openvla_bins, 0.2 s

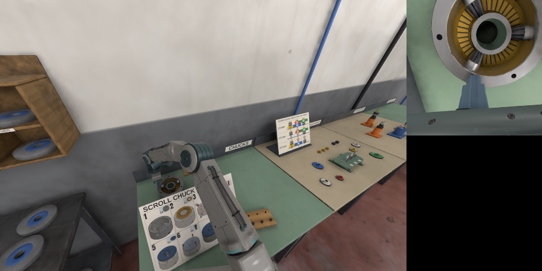R -273 296 834, 0 85 53, 41 49 -77, 0. Base. Camera 773, 0 -85 -53

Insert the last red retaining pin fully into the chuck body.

128 121 124 128 128 128 0 128 128 128
